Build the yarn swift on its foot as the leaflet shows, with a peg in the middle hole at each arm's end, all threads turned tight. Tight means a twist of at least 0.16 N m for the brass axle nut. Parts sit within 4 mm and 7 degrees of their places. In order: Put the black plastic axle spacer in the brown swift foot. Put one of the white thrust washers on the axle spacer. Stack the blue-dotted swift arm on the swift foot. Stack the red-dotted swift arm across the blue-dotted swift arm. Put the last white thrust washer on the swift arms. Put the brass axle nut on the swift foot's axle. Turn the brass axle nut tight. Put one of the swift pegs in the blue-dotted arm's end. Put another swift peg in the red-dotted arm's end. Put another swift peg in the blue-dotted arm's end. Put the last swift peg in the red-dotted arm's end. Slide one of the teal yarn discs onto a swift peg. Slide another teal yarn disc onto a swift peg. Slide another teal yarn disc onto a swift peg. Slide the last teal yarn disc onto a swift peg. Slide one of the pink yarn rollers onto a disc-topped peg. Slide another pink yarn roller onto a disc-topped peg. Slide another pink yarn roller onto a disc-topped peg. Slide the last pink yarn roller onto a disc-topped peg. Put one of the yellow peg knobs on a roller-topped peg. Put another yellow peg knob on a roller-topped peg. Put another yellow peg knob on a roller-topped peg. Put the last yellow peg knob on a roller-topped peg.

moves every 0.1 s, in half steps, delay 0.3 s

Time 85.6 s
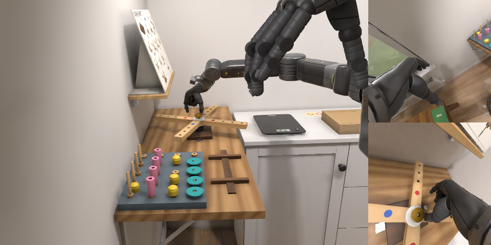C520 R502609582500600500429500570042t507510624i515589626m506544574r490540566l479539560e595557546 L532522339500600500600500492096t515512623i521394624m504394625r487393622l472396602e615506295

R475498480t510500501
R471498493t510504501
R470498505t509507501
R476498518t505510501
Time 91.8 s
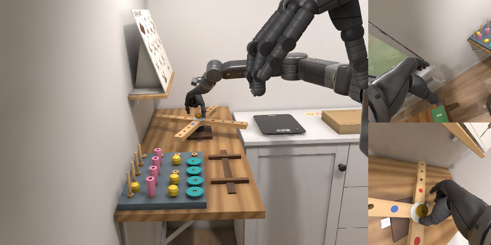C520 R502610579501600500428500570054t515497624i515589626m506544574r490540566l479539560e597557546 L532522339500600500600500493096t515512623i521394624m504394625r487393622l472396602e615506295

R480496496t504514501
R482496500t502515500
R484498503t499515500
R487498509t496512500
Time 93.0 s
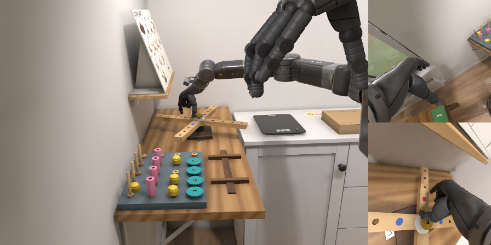C520 R495609578500600500429500570039t521513624i515589626m506544574r490540566l479539560e589557543 L532523338500600500600500493096t515512623i521394624m504394625r487393622l472396602e615506295

R514502517t490490499
R517502517t490489499
R521502516t488488499
R526502515t488487498
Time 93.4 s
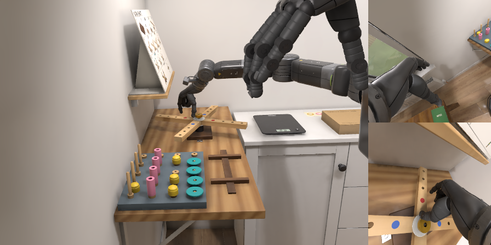C520 R494609580500600500429500570040t520511625i515589626m506544574r490540566l479539560e589557543 L531523338500600500600500493096t515512623i521394624m504394625r487393622l472396602e615506295

R527502514t486486498
R529502512t483484497
R502496499500500500500t480482497
Rt478480497
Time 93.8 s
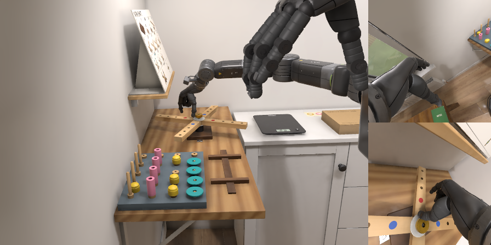C520 R495609581499600499429500570041t524511625i515589626m506544574r490540566l479539560e590557543 L531523338500600500600500493096t515512623i521394624m504394625r487393622l472396602e615506295

Rt479480497
Rt485482496
Rt486481496
hold
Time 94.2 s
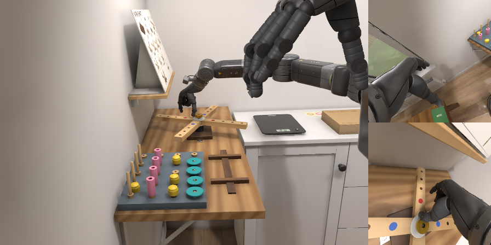C520 R494609581499600499430500571042t519509624i515589626m506544574r490540566l479539560e589557543 L531523339500600500600500493096t515512623i521394624m504394625r487393622l472396602e615506295

R512496508t492493499i500497500
R506488516500494497500t495502500i500491500
R506478513502490499500t495505500i500489500
R517468486500486500500t497507500i500490500
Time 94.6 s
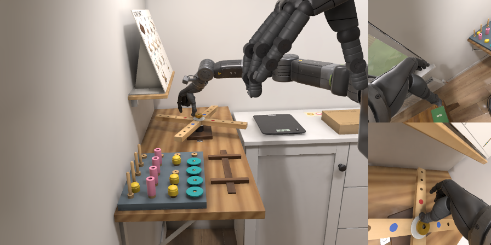C520 R494609581498600499430499571043t519508624i515589626m506544574r490540566l479539560e589557543 L531523339500600500600500493096t515512623i521394624m504394625r487393622l472396602e615506295

R531468456500484500500t500508500i500495500
R542476441500484500500t500501500i500497500
R541490444500484500500t501505500i501492499m500500499r500500499l500500498
R532502457500486500500t500501500i500499500m500500501r500501500l500501500
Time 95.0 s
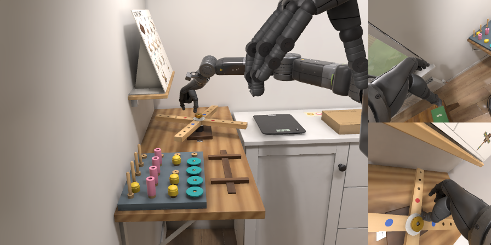C520 R496605581499600499426500567032t515514624i515577626m506544574r490540566l479539560e590557543 L532522339500600500600500492096t515512623i521394624m504394625r487393622l472396602e615506295

R518508474500488500500t500503500i500497500m500500501
Ri499503500m500500501r500500501l500500501
R500502494
hold
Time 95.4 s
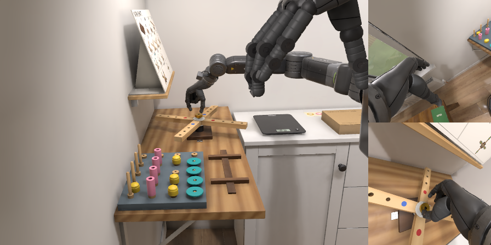C520 R504604571499600500419499558026t515517624i515574626m506543574r490541566l479540559e602556548 L532522339500600500600500493096t515512623i521394624m504394625r487393622l472396602e615506295

hold
hold
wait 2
R499498498
hold
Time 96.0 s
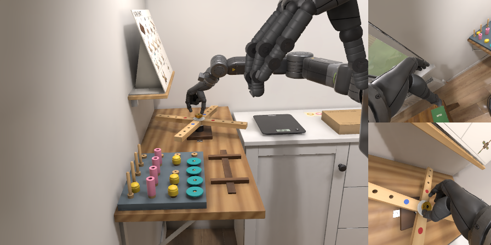C520 R503604570499600500418499557026t515518624i515575625m506543574r490540566l478539560e603556548 L532522339500600500600500493096t515512623i521394624m504394625r487393622l472396602e615506295

R499498498
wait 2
R511506507
R520516512500498497500
R519522510
R508522504
R502514499
hold
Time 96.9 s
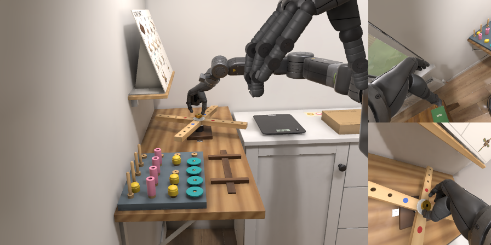C520 R505606572500600500418500557026t515518624i515575625m506543574r490540566l478539560e604557549 L532522339500600500600500493096t515512623i521394624m504394625r487393622l472396602e615506295

hold
Rt500503500i500497500
Rt500505500i500495500
Rt500505500
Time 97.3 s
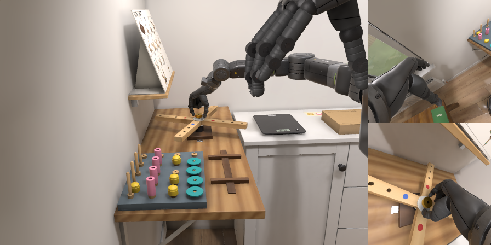C520 R506609572500600500418500557026t515518624i515575625m506543574r490540566l478539560e605558549 L532522339500600500600500493096t515512623i521394624m504394625r487393622l472396602e615506295

Rt500505500i500495500
Rt500504500i500495500
Rt500504500i500495500
Rt501511497i502488497m500500499r500500499l500500499
Rt502524492i503476492m500500497r500500497l501500497
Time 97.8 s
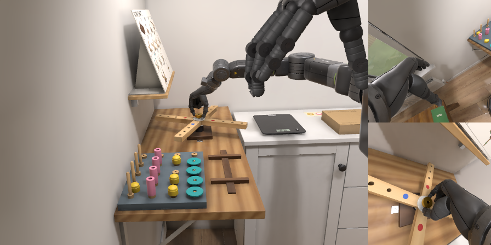C520 R506609572500600500418500557018t515524625i515570626m506543574r490540566l478539560e605558549 L532522339500600500600500493096t515512623i521394624m504394625r487393622l472396602e615506295

Rt504534487i506467486
R499498498m500500497r500500497l501501497
Rt504534486i506467486m500500497r500500497l501500497
Rm500500497r500500497
Rm500500497r500500497l500500498
hold
R497498497500508500500m500500497r500501497l500500498
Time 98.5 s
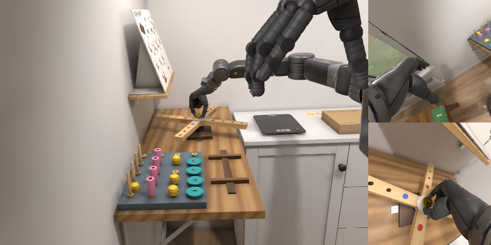C520 R506609572500600500418500557015t515526624i515568625m506543570r490540562l479540555e605558549 L532522339500600500600500493096t515512623i521394624m504394625r487393622l472396602e615506295

R497496497500522500500
R497496497500534500500m500500497l500501498
R497498497500540500500
R499498498500542500500m500501498r499501499
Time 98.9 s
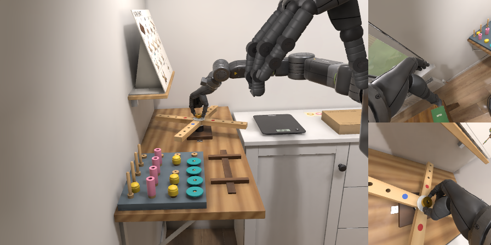C520 R507609573500600500420500560015t515526624i516568625m506543566r490540559l479540553e605558549 L532522339500600500600500493096t515512623i521394624m504394625r487393622l472396602e615506295

R499496498500542500500t509534487l500501499
R500496500500542500500
R500496500502542499500t513534487m500501499r500501499l500501499
R500496500502540499500
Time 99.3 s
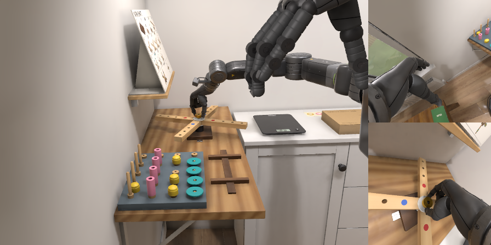C520 R506609572500600499440501580014t509527623i517568625m506544564r490541557l478541552e600557548 L532522339500600500600500493096t515512623i521394624m504394625r487393622l472396602e615506295

R502498499502540499500t515534486r500502499
R502498499500540500500e467490486
R500498497500542500500
R499496498500536500500t516535486
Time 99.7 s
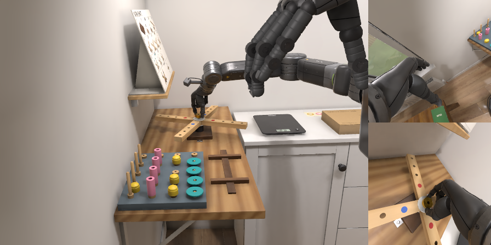C520 R506609572500600500461500592015t508526624i518567625m506545563r490542556l478542551e596557546 L532522339500600500600500493096t515512623i521394624m504394625r487393622l472396602e615506295

R499498498500526500500
R502496499500518500500t518535486
R502498499500516500500
R500498500499516498500
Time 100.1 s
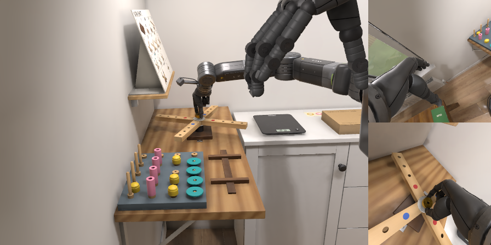C520 R506609572500600500487500599015t508527623i518567625m506545563r490543556l478542551e589556543 L532523339500600500600500493096t515512623i521394624m504394625r487393622l472396602e615506295

R499498498499514498500t518535485
R502498499500512500500
R502498499500496500500t519536485
hold
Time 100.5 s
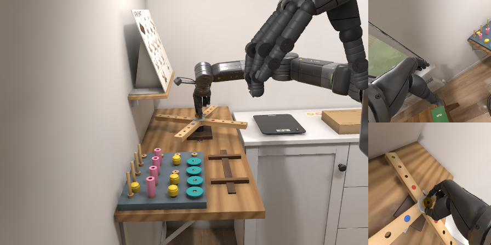C520 R506609572500600499495501600015t509526624i518567625m506545563r490543556l478542551e587556542 L532522339500600500600500493096t515512623i521394624m504394625r487393622l472396602e615506295

R502498499500496500500t520536484
hold
hold
R500496500t510519495i500482495
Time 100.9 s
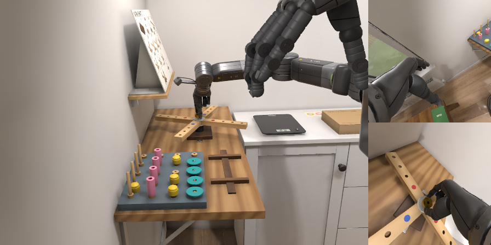C520 R506609572500600499493501600015t511526624i518567625m506545563r490543556l478542551e587556542 L532522339500600500600500493096t515512623i521394624m504394625r487393622l472396602e615506295

Rt499500500i500499500
R500494500t500499500i500501500
Rt500499500i500502500
R500494497t501499500i500502500
R500494497t501498500i500502500
R500494497t503492500i499507500m500499504r500498503l500499503
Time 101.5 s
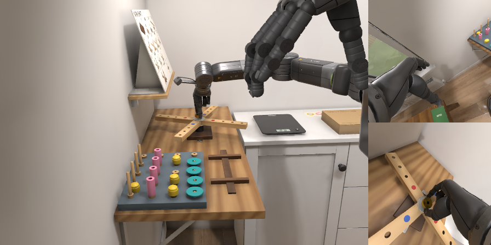C520 R506609572500600500494500600019t511523624i519569626m506545563r490543556l478542551e587556542 L532522339500600500600500493096t515512623i521394624m504394625r487393622l472396602e615506295

R500494500t503493500i498507500m500498507r500499503
Rt502496500i497505500m500498507r500498506l501498506
R500492497i498500500m500500507r500499503l500499504
R500480484500498500500t501501500r500500502l500500503
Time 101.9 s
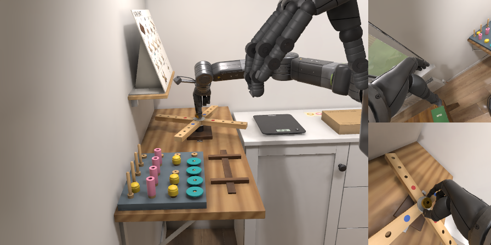C520 R506608572500600500494500600028t513517624i518576626m506544566r490542558l478541553e587556542 L532522339500600500600500493096t515512623i521394624m504394625r487393622l472396602e615506295

R500468466i499499500m500500503r500500502l500500502
R495476433500494503500m500500502
R490492401498490504500t501503500i500497500r500499504l501499503
R478504382498486504500t500508500i500491500l501499502
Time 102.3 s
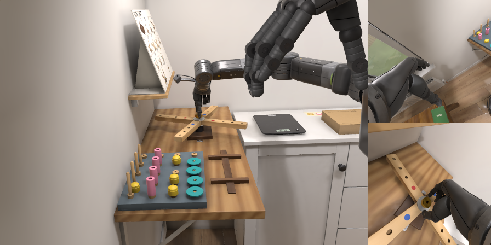C520 R506606571500600499493501600028t514517624i516576626m506544573r490541561l478540557e587555542 L532522339500600500600500493096t515512623i521394624m504394625r487393622l472396602e615506295

R469508380498484504500t500512500i500487500
R458508383500484506500t500511500i500494500
R452506388498482507500t500503500i500495500
R445502392498480507500t500501500
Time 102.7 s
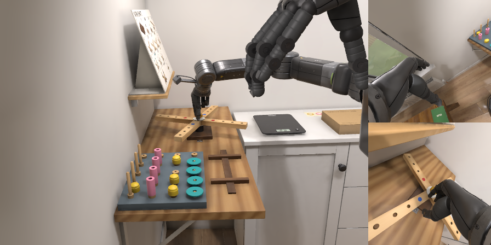C520 R503604552497600499486501599020t515522624i515571626m506543574r490540565l479539560e587555542 L532522339500600500600500493096t515512623i521394624m504394625r487393622l472396602e615506295

R439500397495480507500t501504499i501491498m500500499l500500499
R429496401496480508500t500501500i500498499m499500500l501500500
R424492407498482507500t500501500m500500501
R418488412498480507500m500500501
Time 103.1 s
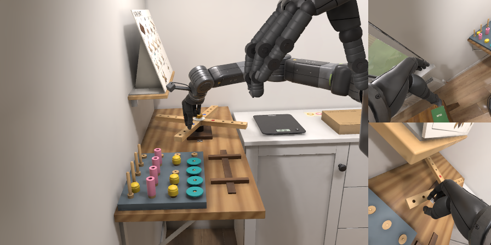C520 R491606527492600497472501596009t515529624i515562626m506544574r490540566l479539560e576555534 L532523338500600500600500493096t515512623i521394624m504394625r487393622l472396602e615506295

R413486416498482507500
R408484423498482507500
R408482429498484507500
R411482439498486507500
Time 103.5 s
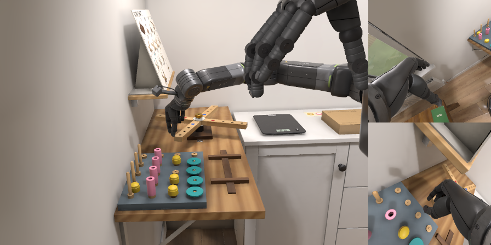C520 R477604511489599494461501592008t515530624i516562625m506544575r490540566l479539560e566555526 L532523338500600500600500493096t515512623i521394624m504394625r487393622l472396602e615506295

R422484451500490506500
R439492465
R459500480500496503500
R481504493
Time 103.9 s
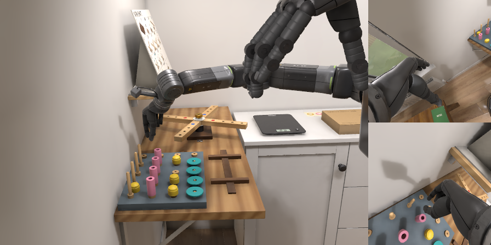C520 R457601496486599492452501587008t515530624i515562625m506544575r490540566l479539560e552555504 L531523338500600500600500493096t515512623i521394624m504394625r487393622l472396602e615506295

hold
hold
hold
hold
